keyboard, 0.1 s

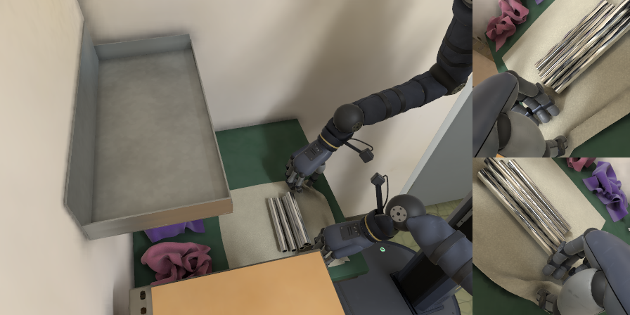R 186 804 575, -1 100 -1, -89 -1 -46, 18, tips 16 33 123, 21 65 125, 4 69 125, -13 63 121, -28 65 109. L 224 803 382, -1 100 0, 100 1 2, 25, tips 15 -28 124, 21 -69 126, 4 -68 126, -12 -67 122, -28 -70 110. Camera 818, 0 76 64, 100 1 0

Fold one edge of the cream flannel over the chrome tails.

R> a1 s1 z2 thumb -1 0 0 index 0 -1 0 middle 0 -1 0 L> r1 x2 thumb 0 -7 -1 index 0 3 0 middle 0 2 -1 ring 0 2 0 little 0 3 0
